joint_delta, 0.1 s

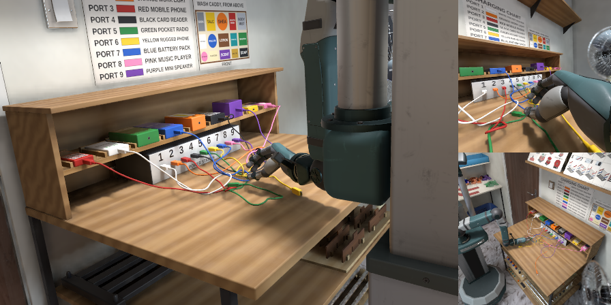R joints -67 67 113 -83 48, 257 557 824, -12 85 -51, 80 39 45, 17, tips 15 32 124, 24 64 125, 7 63 125. Torso joints 645. Base. Camera -504 10 1117, 75 61 -25, 61 -79 -8

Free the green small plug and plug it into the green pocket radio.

R485517458525500493t501508498i499496499m500496498
